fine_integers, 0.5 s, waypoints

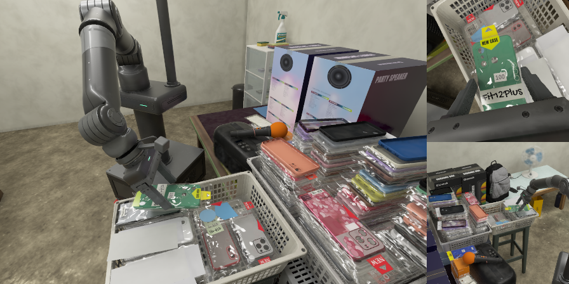R 553 605 322, -23 43 -87, 87 49 2, 82. Camera 840 898 715, -74 -40 -53, -46 89 -3
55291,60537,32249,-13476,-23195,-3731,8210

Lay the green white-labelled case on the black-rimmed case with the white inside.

57862,54471,30725,-10826,-24340,-2876,7626
